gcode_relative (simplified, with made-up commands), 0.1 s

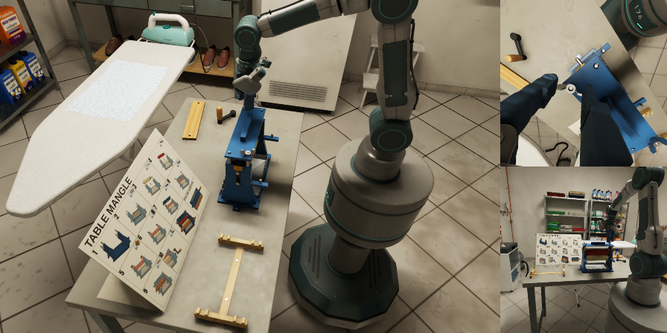R 493 -1 249, -1 -1 -100, -54 84 0, 43. Base. Camera 320 943 919, 12 -70 -71, -98 -19 2

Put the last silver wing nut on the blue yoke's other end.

G91 G1 X0.3 Y0.0 Z-0.1 A0.0 B0.0 C-0.5 S61.5
